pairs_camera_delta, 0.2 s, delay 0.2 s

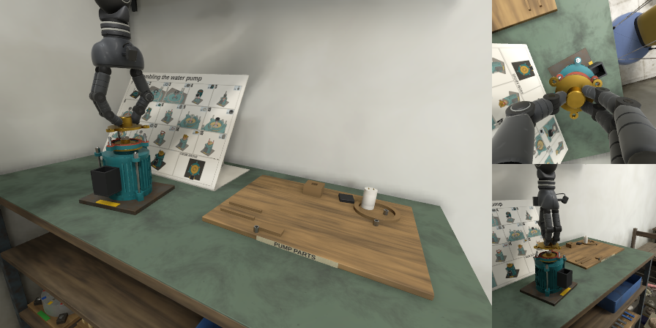R -303 -120 617, -4 95 30, -74 18 -65, 23, tips 0 -23 176, 15 23 178, -15 23 178. Base. Camera 303, 4 -95 -30

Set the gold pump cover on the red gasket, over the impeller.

position x=-2 y=+3 z=+0 rotation rx=+0.3 ry=+0.2 rz=+0.5 grip=-15 thumb thumb_x=+0 thumb_y=+13 thumb_z=-5 index index_x=+0 index_y=-10 index_z=-4 middle middle_x=+0 middle_y=-9 middle_z=-3 | base forward=+0 left=+0 turn_left=+0.0
